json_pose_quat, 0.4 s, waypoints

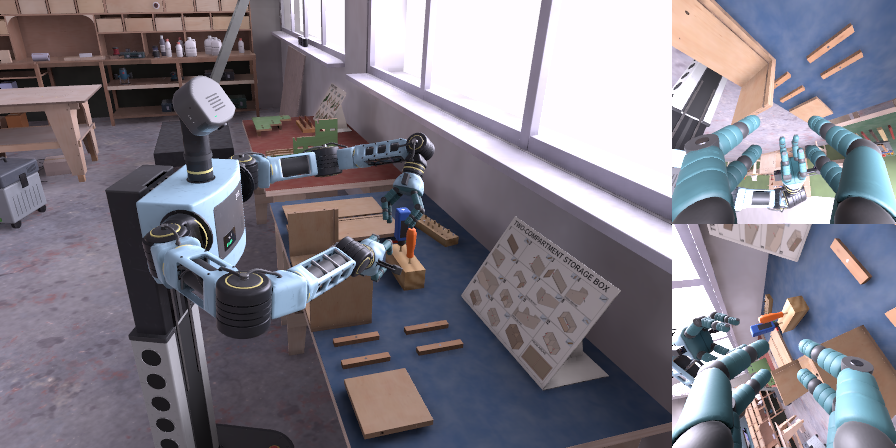R 492 35 1113, 24 85 -47, -29 -40 -87, 30, tips 18 -23 131, 19 23 131, -19 23 131, -19 -23 131. L 535 194 1151, -22 -57 -79, 93 -37 0, 49, tips 18 33 131, 19 -33 131, -19 -33 131, -19 33 131. Base. Camera 537 -1070 1735, -13 89 -43, 99 14 -1
{"right": {"position": [0.492, 0.035, 1.113], "rotation": [0.513, -0.836, 0.191, -0.028], "gripper": 0.030, "thumb": [0.018, -0.023, 0.131], "index": [0.019, 0.023, 0.131], "middle": [-0.019, 0.023, 0.131], "ring": [-0.019, -0.023, 0.131]}, "left": {"position": [0.535, 0.194, 1.151], "rotation": [0.182, 0.783, 0.532, -0.267], "gripper": 0.049, "thumb": [0.018, 0.033, 0.131], "index": [0.019, -0.033, 0.131], "middle": [-0.019, -0.033, 0.131], "ring": [-0.019, 0.033, 0.131]}, "base": [0.000, 0.000, 0.000]}

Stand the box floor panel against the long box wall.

{"right": {"position": [0.492, 0.036, 1.113]}, "left": {"position": [0.536, 0.196, 1.151], "rotation": [0.185, 0.783, 0.531, -0.267]}, "base": [0.012, 0.044, 0.081]}
